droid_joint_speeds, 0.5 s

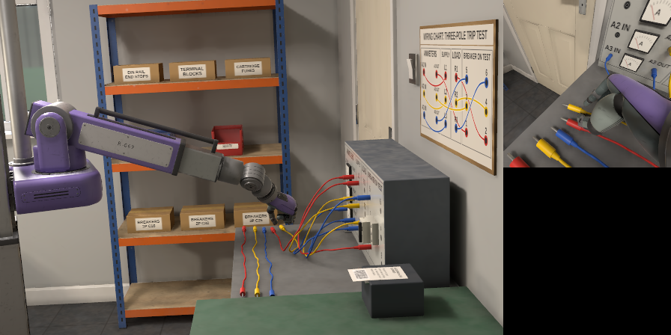R joints 15 71 91 43 -43 -21, 691 -46 839, 4 50 -86, 99 -15 -4, 5, tips 15 30 122, 16 65 123, 6 36 87, -9 31 78, -18 32 70. Torso joints 697. Base. Camera -71 -1974 1391, 32 93 -18, 94 -34 -5

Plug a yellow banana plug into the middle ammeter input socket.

[-0.06, -0.07, 0.027, 0.04, 0.08, -0.05, 1.00, 0.000, 0.012, -0.003, 0.001, -0.012, -0.001, 0.000, 0.000, -0.002, 0.000, -0.001, -0.004, 0.001, -0.001, -0.004, 0.000, 0.000, 0.000, 0.000]
